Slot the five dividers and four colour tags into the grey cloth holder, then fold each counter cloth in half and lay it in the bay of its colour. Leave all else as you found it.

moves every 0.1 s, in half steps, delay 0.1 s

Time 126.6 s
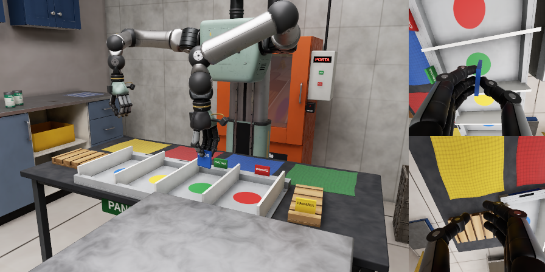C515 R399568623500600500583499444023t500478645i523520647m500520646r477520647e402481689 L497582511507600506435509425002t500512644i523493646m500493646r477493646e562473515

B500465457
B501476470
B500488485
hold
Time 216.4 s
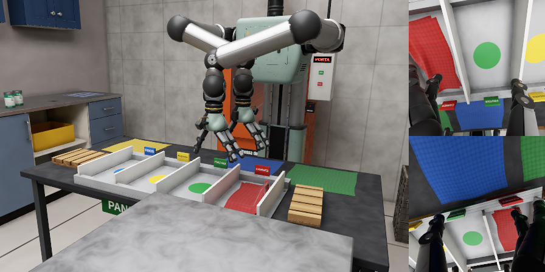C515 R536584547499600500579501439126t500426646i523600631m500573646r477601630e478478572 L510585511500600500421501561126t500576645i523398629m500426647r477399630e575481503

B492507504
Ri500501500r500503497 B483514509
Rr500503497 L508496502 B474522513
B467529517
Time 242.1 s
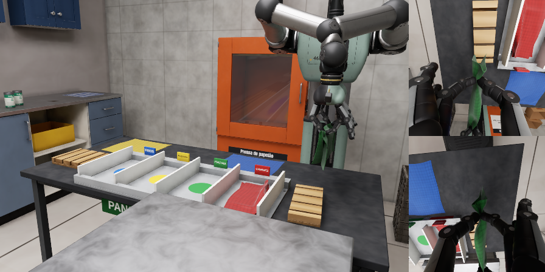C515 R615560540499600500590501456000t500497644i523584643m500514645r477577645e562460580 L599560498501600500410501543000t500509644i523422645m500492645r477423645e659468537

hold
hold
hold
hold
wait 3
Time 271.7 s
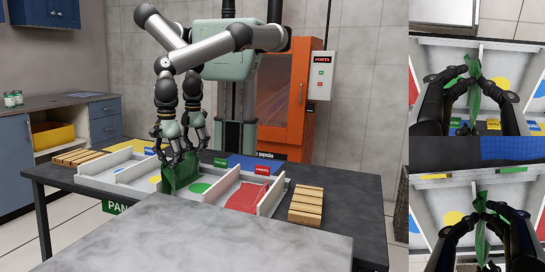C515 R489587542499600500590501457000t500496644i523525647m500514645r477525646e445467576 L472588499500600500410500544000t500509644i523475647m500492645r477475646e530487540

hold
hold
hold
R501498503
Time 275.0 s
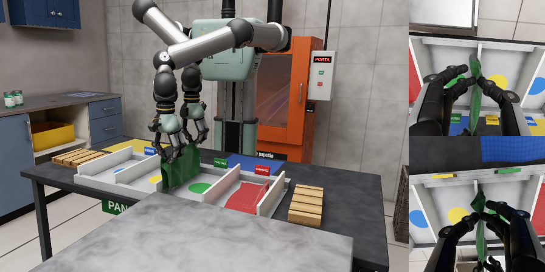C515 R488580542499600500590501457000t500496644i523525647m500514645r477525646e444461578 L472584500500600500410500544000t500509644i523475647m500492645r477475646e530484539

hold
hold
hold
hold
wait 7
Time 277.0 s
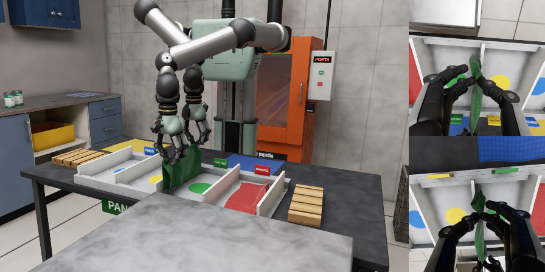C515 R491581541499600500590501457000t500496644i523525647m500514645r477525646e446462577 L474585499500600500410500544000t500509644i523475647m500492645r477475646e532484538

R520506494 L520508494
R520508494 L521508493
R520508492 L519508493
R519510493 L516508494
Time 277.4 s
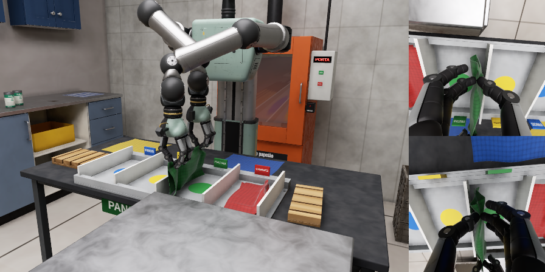C515 R495582539499600500590501457000t500496644i523525647m500514645r477525646e449464576 L478587497500600500410500544000t500509644i523475647m500492645r477475646e535484536

R518510495 L516508494
R518510495 L518508495
R513510495 L515508496
R504510500e500524496 L509506500
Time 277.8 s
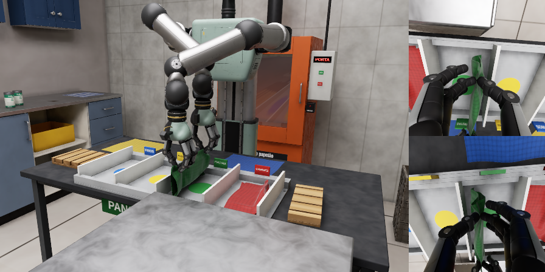C515 R499585537499600500590501457000t500496644i523525647m500514645r477525646e453467574 L482590495500600500410500544000t500509644i523475647m500492645r477475646e538485535

R498508504e490526497 L504504502
R493506505 L501504503
R491506505 L500504504
R489506508 L500504504
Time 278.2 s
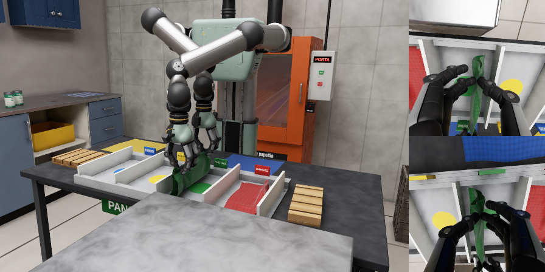C515 R499587537499600500590501457000t500496644i523525647m500514645r477525646e452471573 L483591495500600500410500544000t500509644i523475647m500492645r477475646e538486534

R489504510 L498504504
R486504511 L497504505
R485506508 L497504505
R490504506
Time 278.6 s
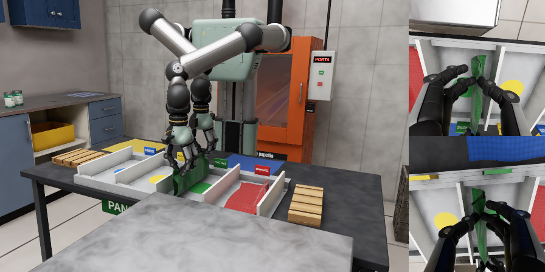C515 R496589538499600500590501457000t500496644i523525647m500514645r477525646e450471574 L482593495500600500410500544000t500509644i523475647m500492645r477475646e537487535

hold
hold
hold
L503498504
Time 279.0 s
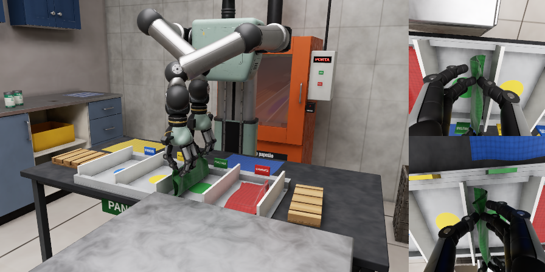C515 R495589539499600500590501457000t500496644i523525647m500514645r477525646e449472574 L482593495500600500410500544000t500509644i523475647m500492645r477475646e537488535

hold
hold
hold
hold
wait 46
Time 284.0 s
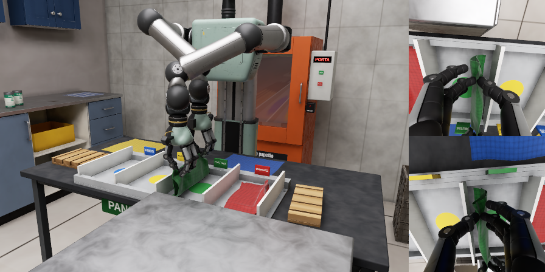C515 R495589539499600500590501457000t500496644i523525647m500514645r477525646e449472574 L482593495500600500410500544000t500509644i523475647m500492645r477475646e537488535

hold
hold
hold
hold
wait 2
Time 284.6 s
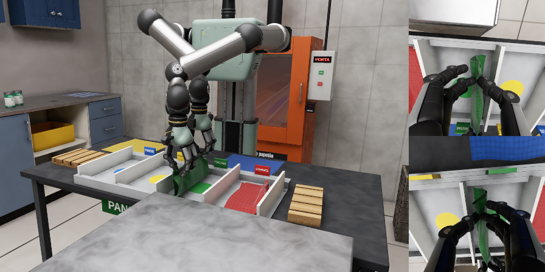C515 R495589539499600500590501457000t500496644i523525647m500514645r477525646e449472574 L482593495500600500410500544000t500509644i523475647m500492645r477475646e537488535

hold
hold
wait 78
R499488502 L500496504
R498480504 L500494504
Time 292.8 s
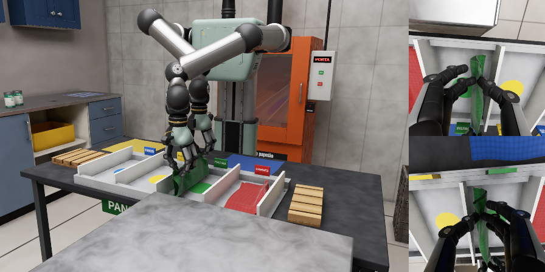C515 R495589539499600500590501457000t500496644i523525647m500514645r477525646e449472574 L482593495500600500410500544000t500509644i523475647m500492645r477475646e537488535

R495480506 L497492505
R490484506 L495492506
R488490507 L495494506
R485498508 L495496506
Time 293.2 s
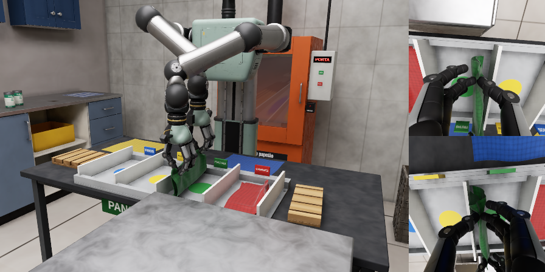C515 R494585539499600500590501457000t500496644i523525647m500514645r477525646e447469575 L481592496500600500410500544000t500509644i523475647m500492645r477475646e537487535

R490504506 L497498505
R498508504 L501502503
R507510499 L506504501
R512510497 L509504500
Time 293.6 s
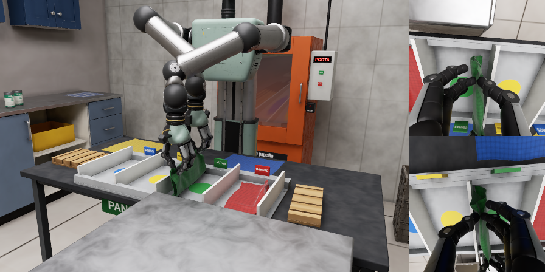C515 R492587540499600500590501457000t500496644i523525647m500514645r477525646e445469576 L480592496500600500410500544000t500509644i523475647m500492645r477475646e536487536

R515508496498502499500 L510504498
R515508496497502496500 L511504496499498497500
R516510494498500495500 L513508495498498495500
R520512492496500494500 L514510498496500494500
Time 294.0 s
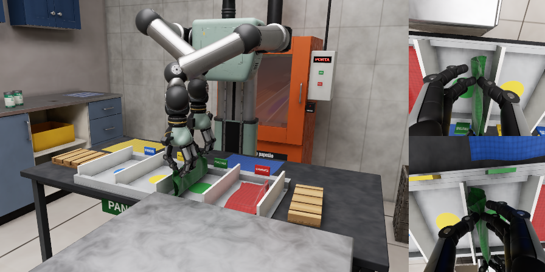C515 R495589539501600499590499456000t500496644i523525647m500514645r477525646e447472575 L482594495502600500410502543000t500509644i523475647m500492645r477475646e536488536

R522514491495500493500 L515512496496500494500
R521516493495500491500e506516496 L516514494496500494500
R519518493495500491500e504516497 L516514494496500494500e485528513
R517518493495500493500e498522495 L515514496496500494500e488530512
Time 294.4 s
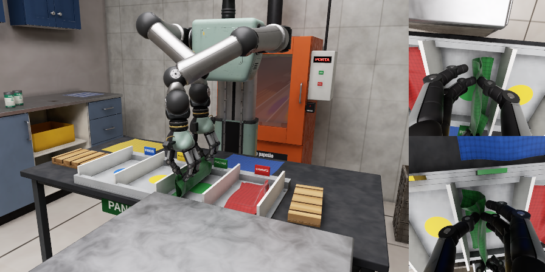C515 R500593536506600497590493456000t500496644i523525647m500514645r477525646e448475574 L485597493506600497410507543000t500509644i523475647m500492645r477475646e534490537

R517518493495500493500 L516516499496500494500e488526512
R519518493495500491500 L517516497496500494500e485524513
R519520493495500491500 L515514496496500494500
R516520494495500491500 L514514498496500494500
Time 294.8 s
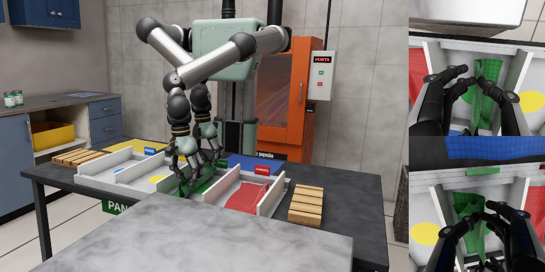C515 R505598534513599493589485457000t500497644i523525647m500514645r477525646e447481574 L489601491512599495410513543000t500509644i523475647m500492645r477475646e532496539

R508510497 L509508500
hold
L503498504
hold
hold
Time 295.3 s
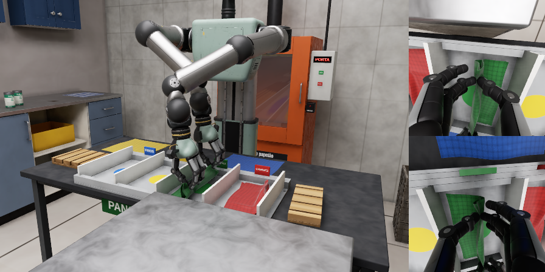C515 R506599534516598492589482457000t500497644i523525647m500514645r477525646e447483574 L490603491513599494411514542000t500509644i523475647m500492645r477475646e531497540

hold
hold
hold
R501498503
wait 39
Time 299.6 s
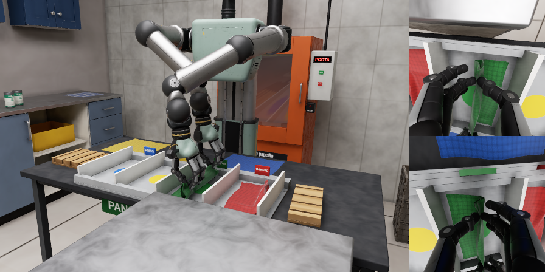C515 R506599534516598492589482457000t500497644i523525647m500514645r477525646e447482574 L490603491513599494411514543000t500509644i523475647m500492645r477475646e531497540

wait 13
R504502500 L505500504
R508508497497500496500 L508504502
R512514497496500494500 L511510501e499518506
R512516497497500492500 L513512500e500524504
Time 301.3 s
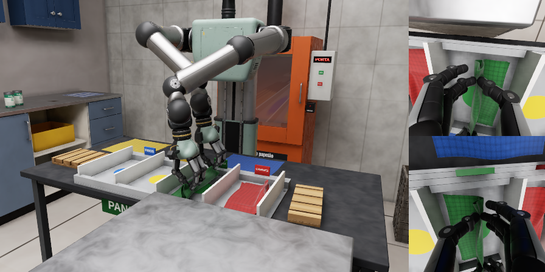C515 R507601533517598491588480457000t500497644i523525647m500514645r477525646e447484574 L491603490513599494411515542000t500509644i523475647m500492645r477475646e531497540

R515518496495500491500 L513514500e499522506
R514518494495500493500 L515514496e499518506
R516518494496500494500 L514514498e499516506
R516516494496500494500 L516514499e499518506
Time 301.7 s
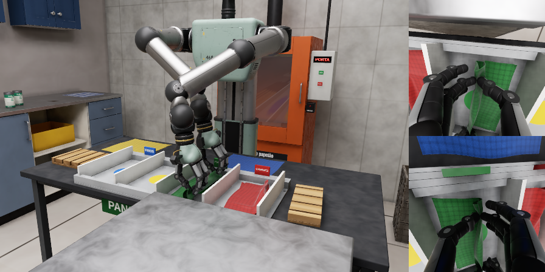C515 R510605531523597488587474458000t500497644i523525647m500514645r477525646e446488574 L493607489513599494411514543000t500509644i523475647m500492645r477475646e532501539

R519516493496500494500 L514514498e498518508
R518516495 L512512499e496518509
R515512496499500497500 L509510500e496516509
R511508496 L508506502e496512509
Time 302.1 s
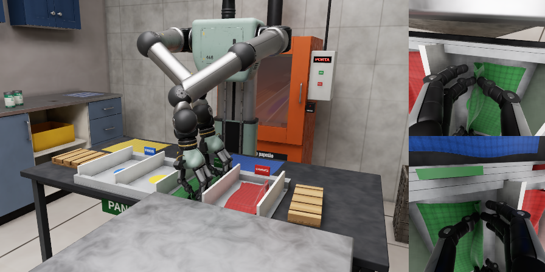C515 R514609530526596487586471459000t500497644i523525647m500514645r477525646e448492574 L495610488513599494411514543000t500509644i523475647m500492645r477475646e533503540

Le496512509
R502500501
hold
hold
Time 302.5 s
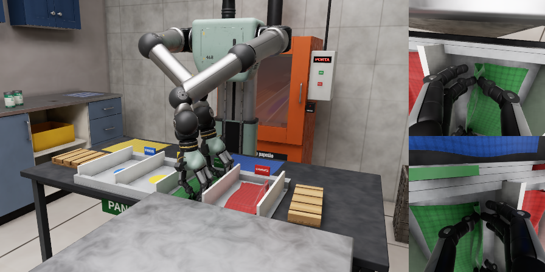C515 R515610529527595487586470459000t500497644i523525647m500514645r477525646e449494574 L496611488513599494411514543000t500509644i523475647m500492645r477475646e533504540

hold
hold
hold
L504496506
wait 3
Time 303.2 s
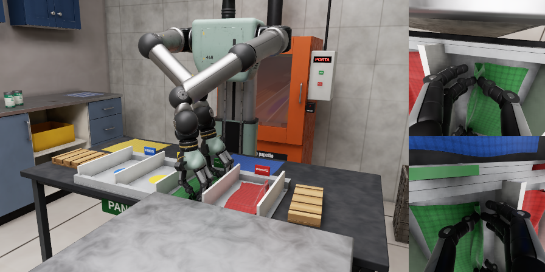C515 R515610529527595487586470459000t500497644i523525647m500514645r477525646e449494574 L496611488513599494411515542000t500509644i523475647m500492645r477475646e533504540

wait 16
Lt500496499m500510496
Lt500497500m500495501
hold
Lt500497499m500495500
Lm500494500
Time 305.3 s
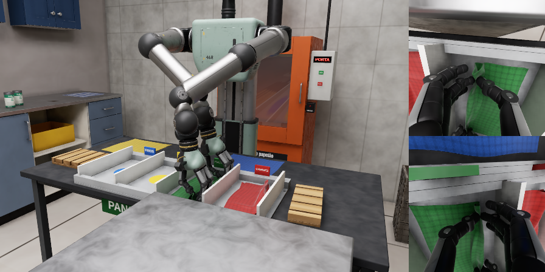C515 R515610529527595487586470459000t500497644i523525647m500514645r477525646e449494574 L496611488513599494411515543002t500507644i523475647m500488646r477475646e533504540

Lm500494501
Lm500493501
Lm500493501
Lm500494500
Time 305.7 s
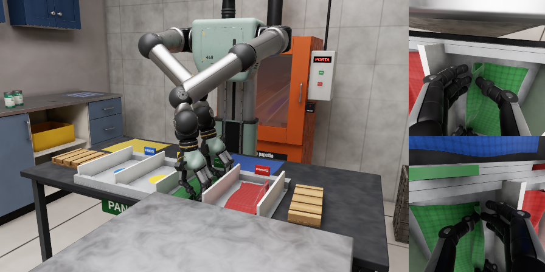C515 R515610529527595487586470459000t500497644i523525647m500514645r477525646e449494574 L496611488513599494411515543008t500506643i523475647m500481646r477475646e533504540

Lm500494500
hold
hold
hold
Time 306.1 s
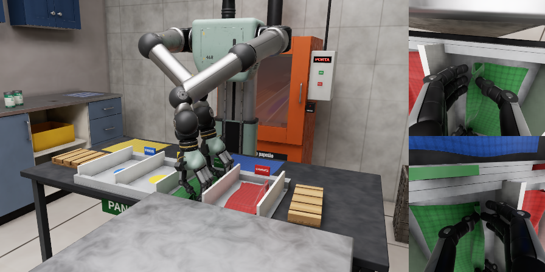C515 R515610529527595487586470459000t500497644i523525647m500514645r477525646e449494574 L496611488513599494411515543014t500506643i523475647m500474646r477475646e533504540

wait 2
Rt500507496m500487496
Rt500495499m500507502
Rm500507501
Rt500494500
Rt500491501
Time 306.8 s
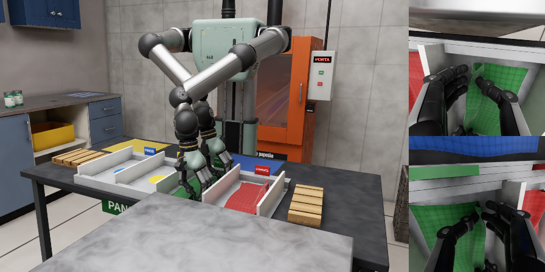C515 R515610529527595487586470459005t500494643i523525647m500517646r477525646e449494574 L496611488513599494411515543015t500506643i523475647m500474646r477475646e533504540

Rt500491501
Rt500491501
Rt500490501
Rt500490501
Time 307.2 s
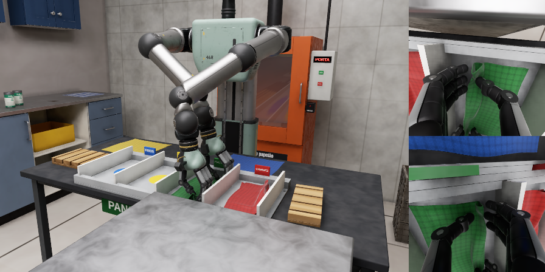C515 R515610529527595487586470459018t500485644i523525647m500521646r477525646e449494574 L496611488513599494411515543015t500506643i523475647m500474646r477475646e533504540

hold
hold
hold
R499492502 L502490505
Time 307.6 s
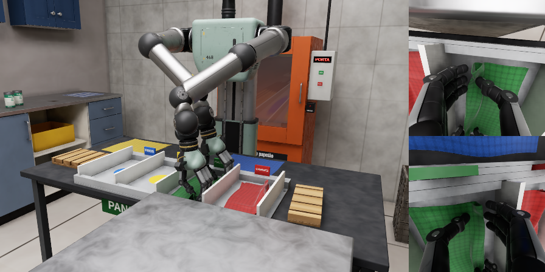C515 R515610529527595487586470459025t500478644i523525647m500521646r477525646e449494573 L496611488513599494411515543015t500506643i523475647m500474646r477475646e533504540

R499484502 L502482505
R499478502 L502476505
R498476504 L502474505
R498466504 L501464503
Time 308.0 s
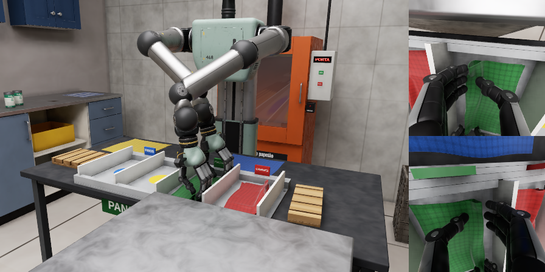C515 R515606529527595487586470459027t500476645i523525647m500521646r477525646e448492574 L496608488513599494411515543015t500506643i523475647m500474646r477475646e535501538

R498452504 L499454506
R497440507e488454503 L499440511
R494434513501500503500 L498434517
R490440531504500506500 L493440532501500503500
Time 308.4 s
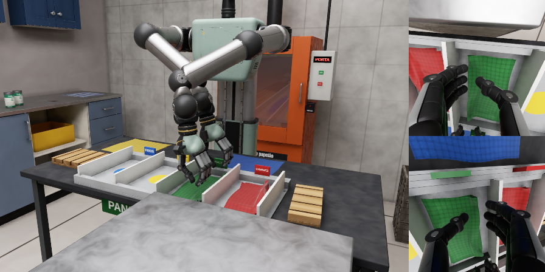C515 R514595530526596487586470459027t500475645i523525647m500521646r477525646e445485574 L495597489513599494411514543015t500506643i523475647m500474646r477475646e538493535

R487454549505500509500 L489454550504500506500
R486470562506500512500 L487468563504500506500
R485484568508500515500 L487482569504500506500
R484490570508500515500e511472501 L485488573504500506500
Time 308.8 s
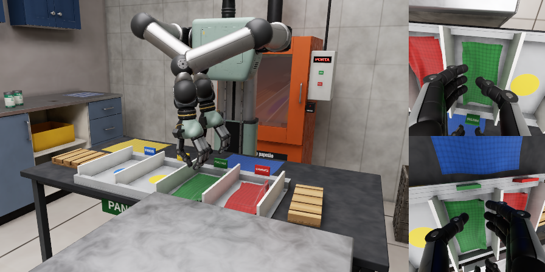C515 R511587541519598490588479458028t500475645i523525647m500521646r477525646e442475576 L492588500509599495410510543015t500506643i523475647m500474646r477475646e545484531

R486490571508498515500 L483490572504500506500
R485490573508498515500 L485490573504500506500
R484490570508500515500 L486490571505500504500
R486492566506500514500 L486490566505500504500
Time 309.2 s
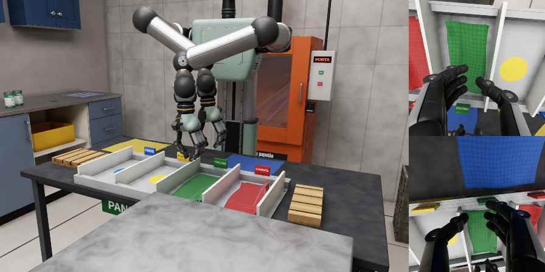C515 R507585556508600496590491457028t500475645i523525647m500521646r477525646e444470576 L488586516504600497410505543015t500506643i523475647m500474646r477475646e550483529

R487492558507500512500 L487492558504500506500
R490494544506500510500 L492494545
R494496526504500506500 L495496529504500502500
R498498514 L497496516
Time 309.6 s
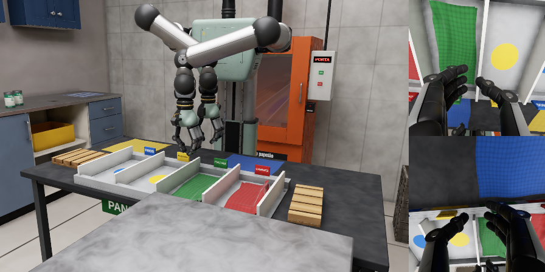C515 R504584567499600499590500457028t500475645i523525647m500521646r477525646e446468576 L485585526501600499410501543015t500506643i523475647m500474646r477475646e551483529

hold
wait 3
R501498503
L498500499
hold
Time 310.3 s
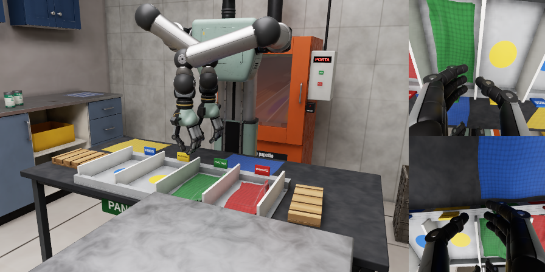C515 R503584568499600500590501457028t500475645i523525647m500521646r477525646e446468576 L485585527501600501410500543015t500506643i523475647m500474646r477475646e551483529

hold
hold
B498502500
B491507500
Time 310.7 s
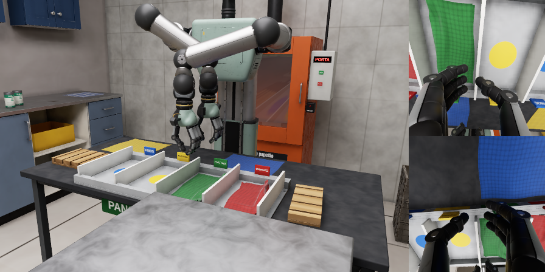C515 R503584568499600500590501457028t500475645i523525647m500521646r477525646e446467576 L485585527501600501410500543015t500506643i523475647m500474646r477475646e551483529

B480515500
B470523500
B462530500
B456534500
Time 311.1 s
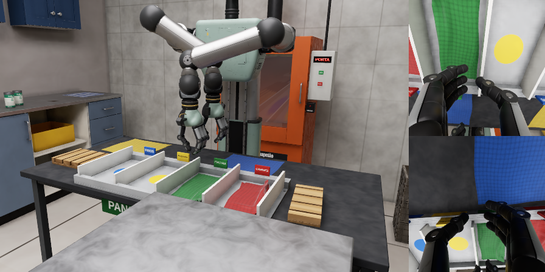C515 R511584572499600500590501457028t500475645i523525647m500521646r477525646e455467580 L492586532501600501410501543015t500506643i523475647m500474646r477475646e560483534

L504498500499500502500 B452537500
B451539500
B453538500
B455535500
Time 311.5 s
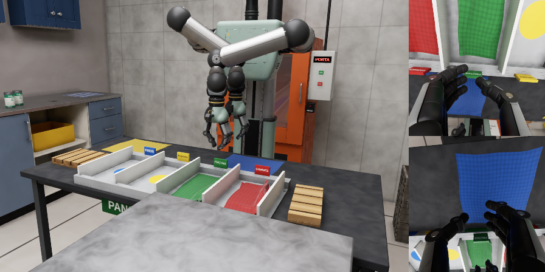C515 R538584587499600500590501457028t500475645i523525647m500521646r477525646e483467596 L519585546500600500410500543015t500506643i523475647m500474646r477475646e588483549

B459531500
B467526500
B475520500
B485511500
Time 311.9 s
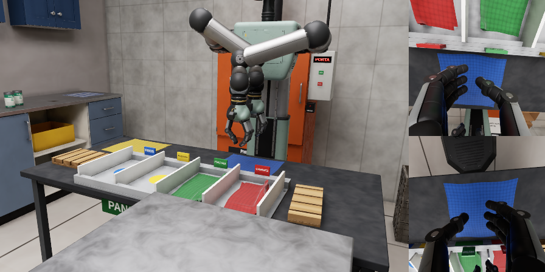C515 R555584597498600500590501457028t500475645i523525647m500521646r477525646e497468604 L536585555500600500410500543015t500506643i523475647m500474646r477475646e602483557

hold
hold
hold
hold
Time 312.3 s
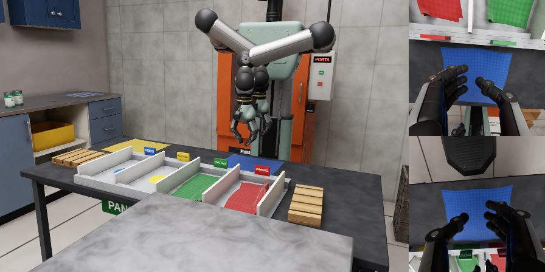C515 R558584598499600500590501457028t500475645i523525647m500521646r477525646e501468606 L540585557500600500410500543015t500506643i523475647m500474646r477475646e606483559

hold
hold
hold
hold
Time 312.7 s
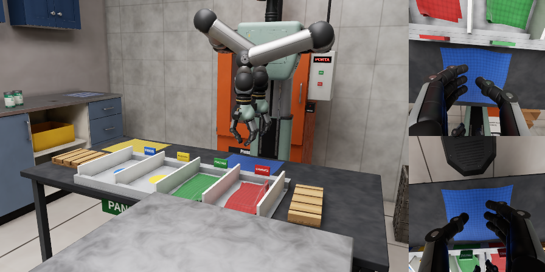C515 R558584599499600500590501457028t500475645i523525647m500521646r477525646e501467606 L540585558500600500410500543015t500506643i523475647m500474646r477475646e606483559

hold
hold
R501502503t500498500i500544501m500503500r500544501 L501502503t500515502i500456501m500506500r500455501
R501506503t500495500i500572487m500507500r500572488 L501506503t500519502i500428487m500502500r500428488
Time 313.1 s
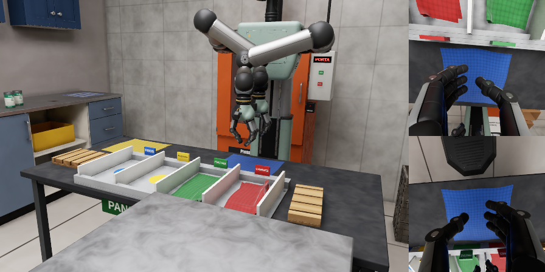C515 R558584598499600500590501457028t500475645i523526647m500521646r477527647e501468606 L540585557500600500410500543015t500507643i523474647m500474646r477474647e606483559

R501514503t500492500m500510500r500562485 L502514501t500520501m500498500
R500520500t500490500m500511500r500532485 L500520500t500516500m500492500
R500524500t500491500i500513491m500509500r500511492 L500522500t500514500i500487491m500490500r500487491
R499524502i500508494m500505500r500506495 L500524500t500511500i500492494m500491500r500491493
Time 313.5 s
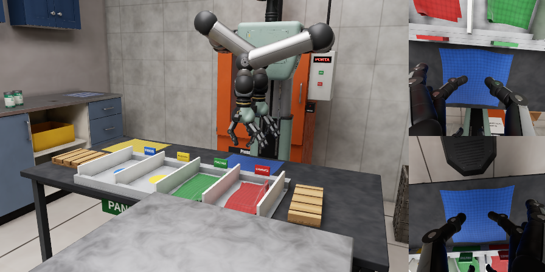C515 R558587598499600500590501457044t500469645i523593636m500530647r477593637e502470606 L540588557500600500410500543035t500526645i523407636m500474646r477406636e606485559

R499524502i500506495 L500524500
R500524500i500504497r500504497 L499524502i500496497
R499524502r500504497 L501524503r500498498
R500524500499500502500 L502524501
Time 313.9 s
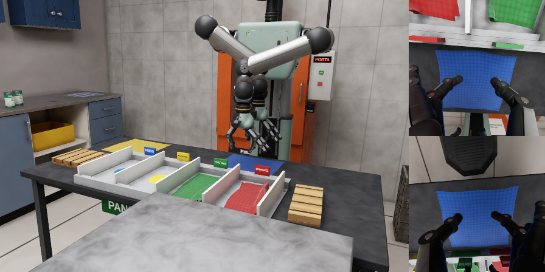C515 R558593598499600500590501457054t500463645i523602630m500535647r477597634e502474605 L539594557500600500410500543053t500536645i523398630m500465646r477399631e604489560

R500526500r500504496 L500524500
R499526502 L500524500r500497498
R499524502500500500500e508516497 L500524500
R502524501r500503498 L500524500r500499499
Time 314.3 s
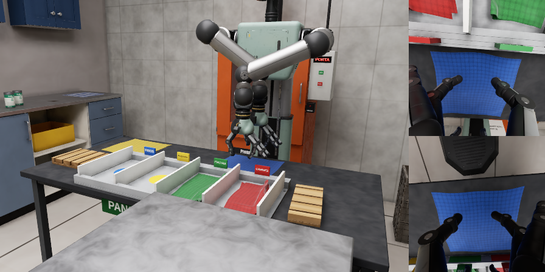C515 R558598598498600500590502457054t500463645i523603629m500535647r477599632e504479604 L540600557500600500410500543054t500537645i523397629m500465646r477399631e603492560

R500524500 L500524500
R497524501r500503497 L500524500501500503500
R499524502 L500524500
R502524501 L500524500
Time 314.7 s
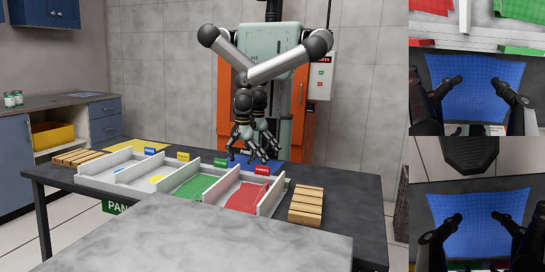C515 R558604597498600500590502457054t500463645i523603629m500535647r477601630e505483603 L539605556500600501410499543054t500537645i523397629m500465646r477398629e603496561

R500524500e492536503 L499524502
R499522502502500501500e489538504 L500520500
R499516502e499526502 L499516502
R499508502e502514501 L499510502
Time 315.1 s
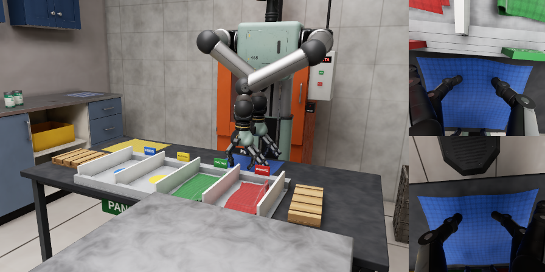C515 R558609597498600501590502457054t500463645i523603629m500535647r477603629e504489604 L539611556499600501410499543054t500537645i523397629m500465646r477398629e602499562

R499504502
hold
L501498503
hold
